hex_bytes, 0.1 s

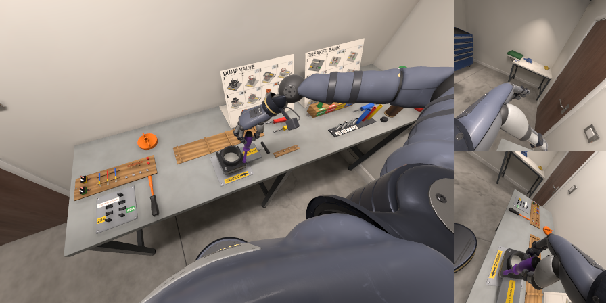R 76 498 375, 2 100 1, -100 2 -7, 20, tips 14 28 124, 24 60 125, 7 66 125, -11 43 56, -22 42 51. L -506 151 99, -65 54 53, 63 0 78, 96, tips 15 12 123, 21 -106 124, 4 -106 125, -13 -107 122, -28 -104 102. Base. Head -22 57. Camera 1614, 0 84 54, 100 0 0

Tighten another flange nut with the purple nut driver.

80580E7FF80A804971F21800800800800800800800800800800800800800800800800800800800800800000800800800800800800800800800800800800800800800800800800800800
